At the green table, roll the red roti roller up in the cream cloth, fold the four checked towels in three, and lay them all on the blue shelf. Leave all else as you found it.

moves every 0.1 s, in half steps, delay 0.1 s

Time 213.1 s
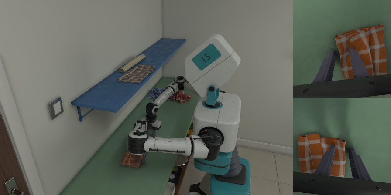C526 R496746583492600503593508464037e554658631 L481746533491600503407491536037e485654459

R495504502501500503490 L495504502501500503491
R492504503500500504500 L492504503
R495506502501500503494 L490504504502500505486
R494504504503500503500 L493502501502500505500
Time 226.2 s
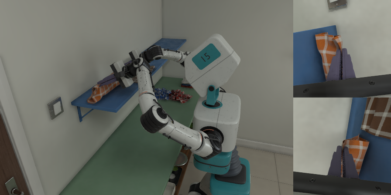C526 R455614581416545531542589484005e560611610 L436615532416544532458410516003e504614442

R531530489502500501500 L529530488500500500500
R529530488 L529530488
R528528490500502500500 L529530488499500502500
R531528489499502502500 L531528489501500503500
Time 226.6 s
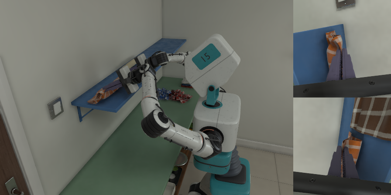C526 R461621579416544532541590485005e563612614 L442621529416544533459410516003e504616436

R531528489e515498511 L531528489
R531528489 L531528489
R531528489 L529528488500500500500
R528524490500500500500 L526526489e507500483
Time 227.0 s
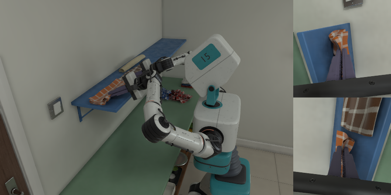C526 R468627576416543532539590484005e565612616 L449627527416542533460409515003e505618432

R524522490 L524522490
R518518493 L520516493
R513512495 L513512495
R508506497 L508506497
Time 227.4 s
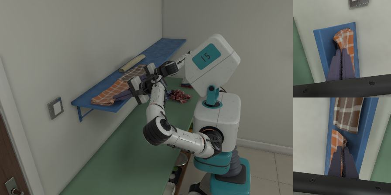C526 R473632574415542532539591484005e566612618 L454632525416542533461409515003e506618429

L503502499
hold
hold
R497498501500500500519 L499498502499500502521
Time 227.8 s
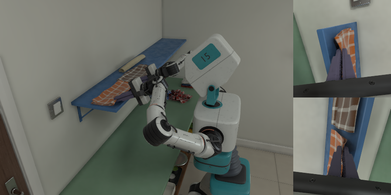C526 R474633574415543532539591484005e566612618 L455633524416542533460409515003e506618429

R497494501 L497494501
R495490502 L495490502500500500500
R496486500 L495488502
R505492498 L504492500
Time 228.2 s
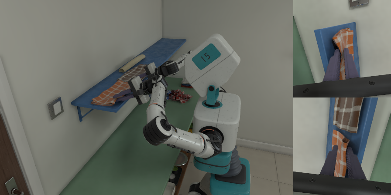C526 R473631574416543532539590484024e566612618 L454631525416542533461409515022e506618429

R515498495 L513496495
R525500493 L524498489
R533500490 L531500487
R543498490 L543498486
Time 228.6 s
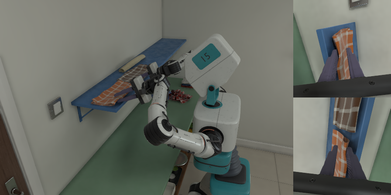C526 R477630573415542532539591484024e567611618 L458630523415542533461409515024e507618428

R555496499e531490509 L549496482
R566494519e546496526 L552494481e521488485
R567492533e552504537 L546492483
R541494526 L530494491
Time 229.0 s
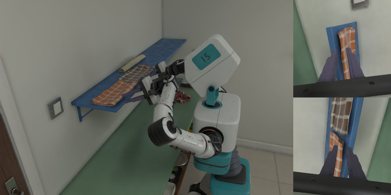C526 R490629574415542532539591484024e574609620 L469629519415542533461409515024e510616425

R513498510501500498500
hold
hold
B499500499
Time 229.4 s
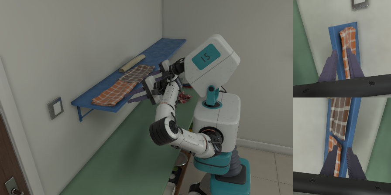C526 R493629576415543532540590484024e579610624 L471629518415542533461409515024e511615424

B493500492
B482500479
B468501464
R508498501 L506496500 B456502451
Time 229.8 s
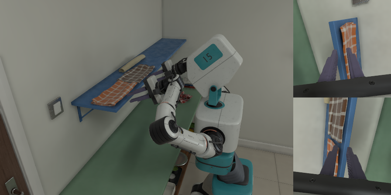C526 R500629579417543536539590483024e585610623 L475629522417543536461409517024e512615426

R506498500 B447503441
L502500501 B441503434
L502500501 B438504430
B438504430
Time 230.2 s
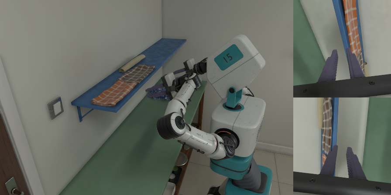C526 R536629585425543550535590476024e624610614 L501629534425542551465409524024e518615432

R501500498 B441504432
B447503439
B455503448
B465502460
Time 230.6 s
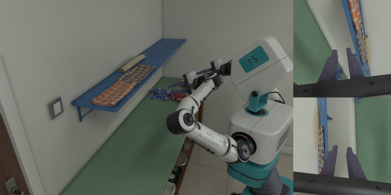C526 R575629584436542564529591470024e668610594 L530629540436542565471409530024e527615438

L496502500 B477501474
R495502502 L496502500 B491500489
R493502501 L496502500 B499500494
B502500489
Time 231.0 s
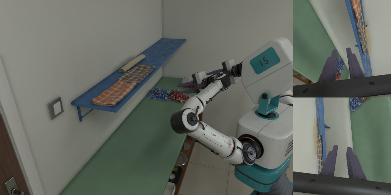C526 R587629581441542568527591468024e684610583 L540629541441542569473409532024e531615439

B501500479
R504498502 B500499469
R504500502 L501500503 B499499460
B499500452
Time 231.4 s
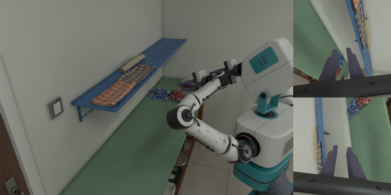C526 R594629586446543573525590466024e690610581 L544629549446542573475409534024e528615446

R502500501 B499500445
B499500438
L502500501 B500500433
B500500428
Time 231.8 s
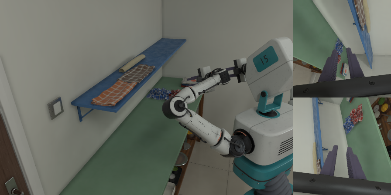C526 R615629593459543581519590462024e707610572 L558629565460542581481409538024e525615466

R500500500 B500500424
B500500421
B500500420
L502500501 B500500419
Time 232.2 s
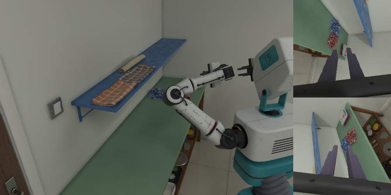C526 R643629597479543588509590458024e727610556 L582629583480542588491409541024e526615493

B500500420
B500500422
B500500425
L498500499 B500500428
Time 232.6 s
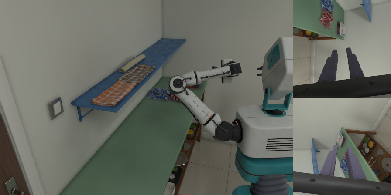C526 R672629594501543590499590457024e744610533 L609629596502542591501409542024e534615522

B500500433
B500500439
B500500446
B500500454
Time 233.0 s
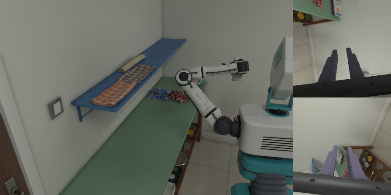C526 R694629587519543588491590458024e753610512 L633629600519542589509409541024e545615544

L498500499 B500500462
R497500501 B500500470
B500500479
B500500489
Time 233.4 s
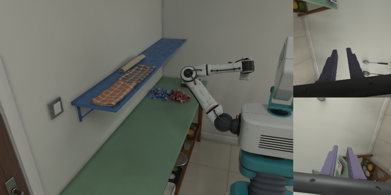C526 R706629581528543586486590460024e757610499 L647629601529542586514409540024e554615556

L497500501 B501500497
B506500500
R499500502 B514500500
B523500500
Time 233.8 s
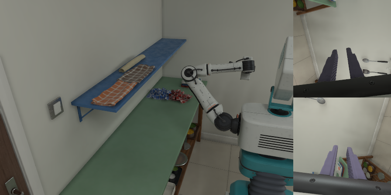C526 R707629581530542586486591460024e757610498 L648629602530542586514409540024e555615558

B530500500
B537500500
B544500500
B550500501
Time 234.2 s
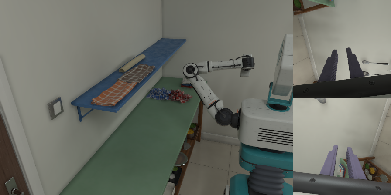C526 R712629595530542586486591460024e761610509 L653629615530542586514409540024e559615570

B555500501
B559500501
L500500500 B563500500
B566500500
